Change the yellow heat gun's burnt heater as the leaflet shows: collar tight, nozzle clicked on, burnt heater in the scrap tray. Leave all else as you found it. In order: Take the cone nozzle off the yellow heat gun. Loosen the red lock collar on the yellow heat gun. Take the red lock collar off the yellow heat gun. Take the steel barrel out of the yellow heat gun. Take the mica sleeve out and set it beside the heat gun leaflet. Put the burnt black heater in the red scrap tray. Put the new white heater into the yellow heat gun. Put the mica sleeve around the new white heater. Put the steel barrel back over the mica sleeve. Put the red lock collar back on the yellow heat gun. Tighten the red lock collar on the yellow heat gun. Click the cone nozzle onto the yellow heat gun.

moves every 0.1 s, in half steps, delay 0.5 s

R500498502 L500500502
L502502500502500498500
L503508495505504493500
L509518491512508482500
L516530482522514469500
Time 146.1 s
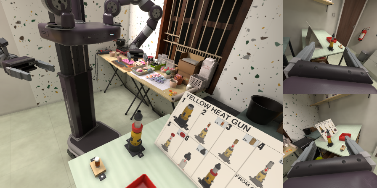C531 R410563377595508471471498404094e346491387 L504567463517507402402502483094e525503523

L524540472530520455500
L535548465535526445500
L548548453539530432500e485456425
L562540439541534421500e474446413
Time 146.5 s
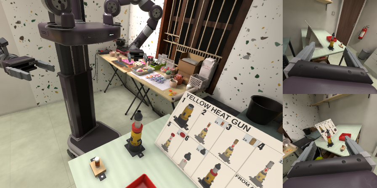C531 R410563377595508471471498404094e345491387 L504569462516509402401506485094e525503522

Re500500498 L582526422542534413500e463438406
L615510429547516419500
L647494469548482441500
L660480518545454463500
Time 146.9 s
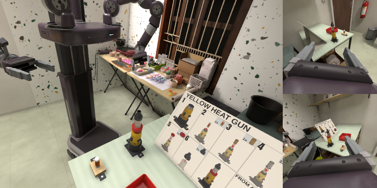C531 R410563377595508471471498404094e345491387 L512579453506530405413548510094e524495507

Re500500502 L650466550541440478500e480430485
Re501500504 L630454562537436489500e478428485
Re503500504 L602446566530434500500e472430488
L571442561523434509500
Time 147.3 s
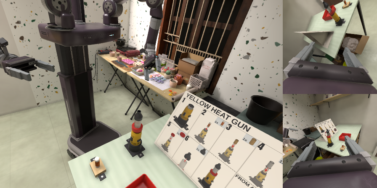C531 R410563377595508471471498404094e345491387 L532582440515552416449577539094e519486493

L537438549515438518500
L506436531504442528500
L483436510493448533500
L466436485481456537500
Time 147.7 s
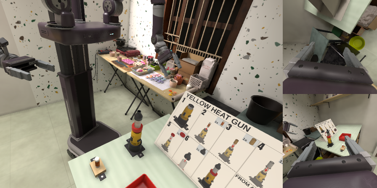C531 R410563377595508470471498404094e346491387 L561574450552568447443573538094e514471489

L452434462471464538500
L446430445465472537500e455456512
Re500500502 L446424433460478534500e460458514
L447418423456486530500
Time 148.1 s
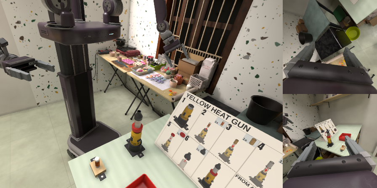C531 R410563377595508471471498404094e346491388 L567561457556579476421560513094e507457488

L453414422456490528500
L460416429459494524500
L469420440462496517500
L475430451468498515500
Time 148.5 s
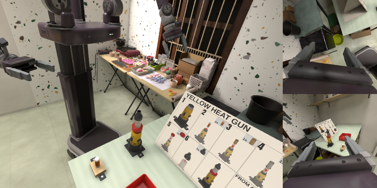C531 R410563377595508471471498404094e346491388 L557546447540586468409536482094e498445490

L483444464473500510500
L489462477481500507500
L495478491
hold
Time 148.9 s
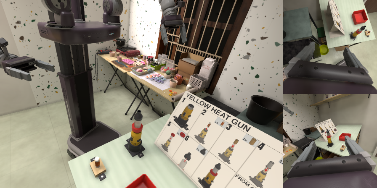C531 R410563377595508471471498404094e346491388 L547528430528579445406512469094e489439493

hold
hold
hold
hold
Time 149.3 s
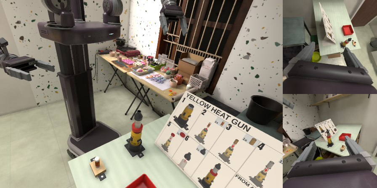C531 R410563377595508471471498404094e346491388 L543518423524570432406501467094e485437495

hold
L503500506
hold
L501498504
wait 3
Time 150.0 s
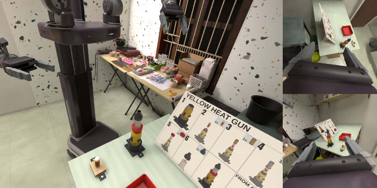C531 R410563377595508471471498404094e346491388 L543517423524570432406500467094e485436495

R502500500
R503500495500502502500
R506502487499504506500
R511504478499506508500
R514506470500508512500
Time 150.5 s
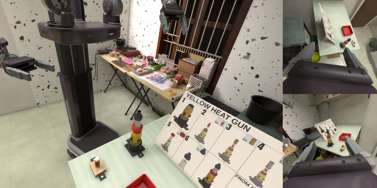C531 R410563377595508471471498404094e346491388 L543517423524570432406500467094e485436495

R517510463498510516500
R520512459499512520500
R522514455499514522500
R524518452500514526500
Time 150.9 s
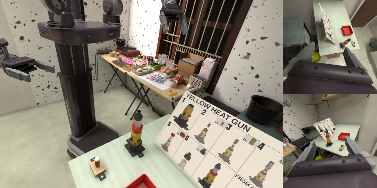C531 R411564374594510469469497405094e347490387 L543517423524570432406500467094e485436495

R524520452498514531500e565468475 Le500498500
R524522454499516535500
R522526458500516540500
R515528464500514544500
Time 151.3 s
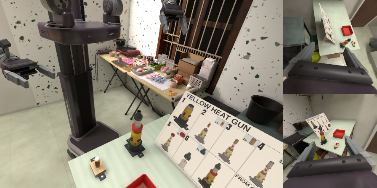C531 R415567366590522462463493407094e354487381 L543517423524570432406501467094e485436495

R508528469499514549500
R498526474500512555500e591458497 Le500498500
R489526481500510559500e591456503
R480520487500508561500e590458508
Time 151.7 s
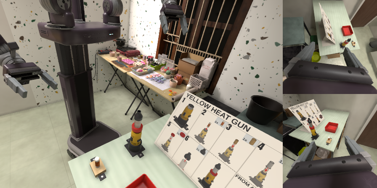C531 R420572354576544452456481412094e371479374 L543517423524570432406501467094e485436495

R473514496505506562500e587456514
R470506504509506561500e586456522 Le500500500
R474496516512504559500e585456526
R484490529517502552500e579456533
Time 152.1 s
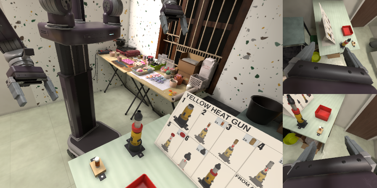C531 R421578348555565447458466416094e384473372 L543517423524570432406500467094e485436495

R498484543522502543500e574458540 Le500500500
R514482557525502535500e569460545 Le500498500
R532480568527502522500e565462547
R549480578530500512500e554466551 Le500498500
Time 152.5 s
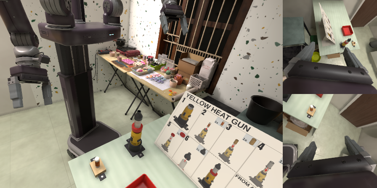C531 R416581347520583448473454416094e402465375 L543517423524570432406501467094e485436495

R566480584533498501500e548466552
R583478587531496492500e538470555 Le502498500
R597476587528494482500e532472554
R607474586525492474500
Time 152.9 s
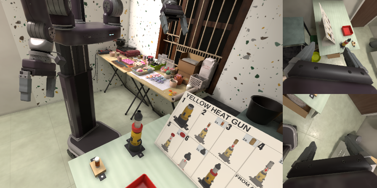C531 R417578357495592462485462409094e417456383 L543517423524570432406500467094e485436495

R614468581522490467500
R616464577519490463500e509478551
R615458571515490460500e508480543
R616452560510490458500e504482542
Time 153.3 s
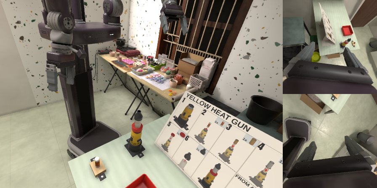C531 R432573374496598482487482403094e427449394 L543517423524570432406500467094e485436495

R609450553506490459500e499486538
R597448547504492459500e497488535
R586446540501494462500e496488531
R573448534499494464500e494490527
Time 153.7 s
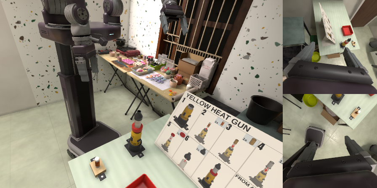C531 R456567391518598496491498400094e431444406 L544517423524570432406500467094e486435495

R563452530499494468500e495492521
R552456523498496472500e497494519
R541462516497498478500
R530470512497498482500
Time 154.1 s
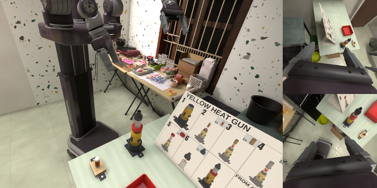C531 R478556401545589501497503400094e432440415 L544518423524570432406500467094e486436495

R521478509498498488500
R511486507499500492500
hold
hold
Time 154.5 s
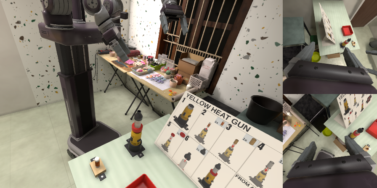C531 R491547407563578501500501400094e430438421 L544517423524570432406500467094e485436495

hold
hold
hold
R496496503
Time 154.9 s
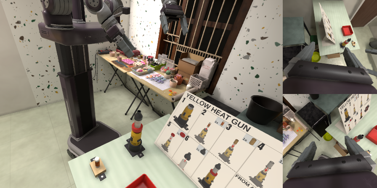C531 R495543408568573500500500400094e429438423 L544517423524570432406500467094e485436495

hold
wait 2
B503500496
B511501484
B522502468
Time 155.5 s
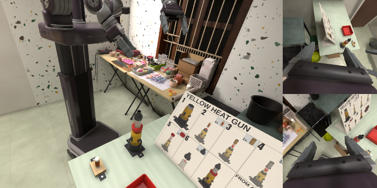C531 R495543408569573500501500400094e429438423 L544517423524570432406500467094e485436495

B532503452
L509506493500500502500 B540503441
B545502434
B546502432
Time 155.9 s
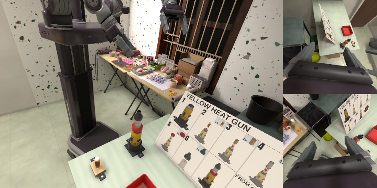C531 R494542408569573500500500400094e429438423 L543517422523570432405500468094e486436494

B544502434
L492494503 B539502442
B531502454
B520502470
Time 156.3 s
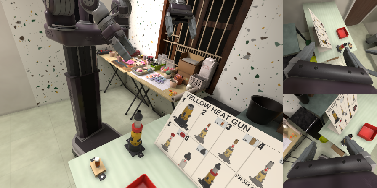C531 R495543390568573489485500401094e432438416 L546517397513570429402500482094e498436479

B508501487
hold
hold
hold
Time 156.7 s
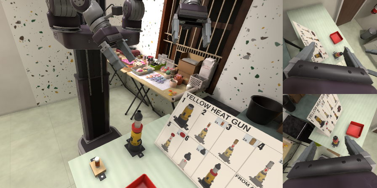C531 R492543367565573478467500406094e434438405 L543518365499570428400500501094e511436455

hold
hold
hold
hold
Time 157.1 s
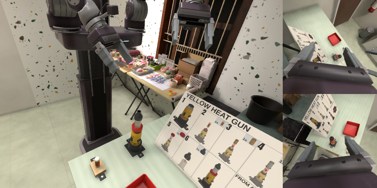C531 R490542364564573475463500407094e434438402 L541517360497569428400500505094e513435448

hold
R497498505 L497498505
R500508502e502510498 L498508502e502512498
R500524500e502526498 L500526500e502526498
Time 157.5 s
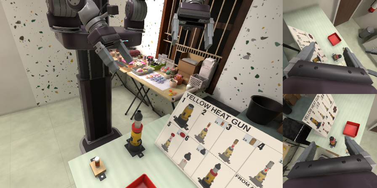C531 R491543363564573475464500407094e435438402 L541518359497570428400500505094e514436447

R500540500e502540498 L500540500e502540498
R500550500e503550495 L500550502e502546498
R498552502e503552495 L498552502e502550498
R498546502e500548500 L498546502e500548500
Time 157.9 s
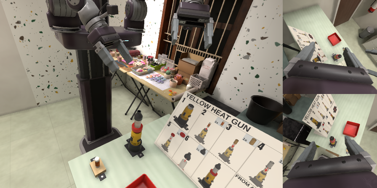C531 R490543364564573475464500407094e435439402 L541518360497570428400500505094e514436447

R498544502e500546500 L498542502e500546500
R498536502e499540504 L498536502e498542502
R498522502e495528507 L498522502e497530505
hold
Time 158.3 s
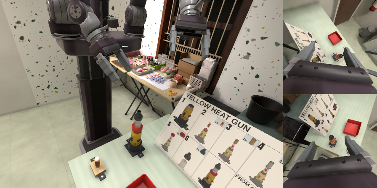C531 R491554364564573475464500407094e435449401 L541529359497570428400500505094e514446447

hold
hold
hold
hold
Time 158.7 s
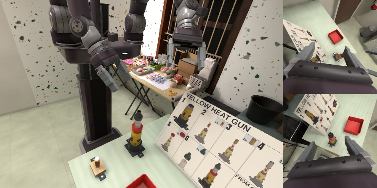C531 R490561364564573475464500407094e435456401 L541536359497570428400500504094e514453447

R510520497500500500483
R519540489500500500466
R522552487
R520554487500502500500
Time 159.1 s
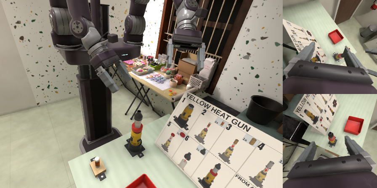C531 R490562364564573475463500407094e435457402 L541536359497570428400500505094e514455447

R515544492
R508530497
R502514502
R500504502
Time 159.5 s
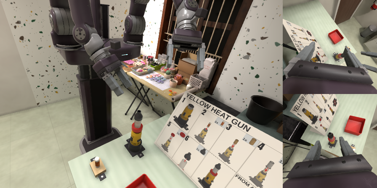C531 R493567362564573475464500407060e438460398 L541536359497570428400500504094e514455447

hold
hold
hold
hold
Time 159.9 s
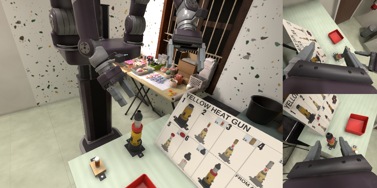C531 R496576360564573475463500407060e444469393 L541536359497570428400500504094e514455447

hold
hold
hold
R516518498
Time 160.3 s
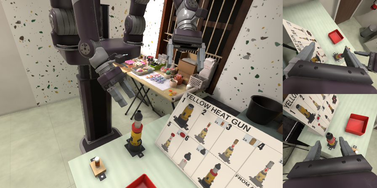C531 R497576360564573475463500407060e444469393 L541536359497570428400500505094e514455447

R533540493
R543550490
R543548488
R537542489500498498500
R529532492
R516518496
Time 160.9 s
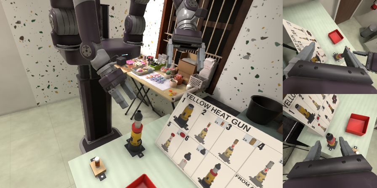C531 R499579359564573475463500407060e445470392 L541536359497570428400500504094e514455447

hold
hold
R498498502500500500460
R500498502500500500460
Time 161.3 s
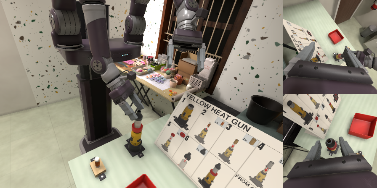C531 R508589357564573475464501407060e454480387 L541536359497570428400500504094e514455447

R500498502500500500460
R498498502500500500490
R498498500500500500490
R498498500498500500490
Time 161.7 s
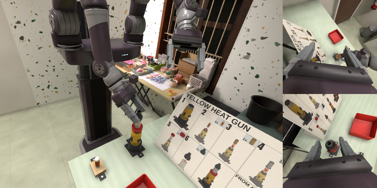C531 R509591356564572475464500407057e455483386 L541536359497570428400500505094e514455447

hold
R498498502500500500500
hold
hold
hold
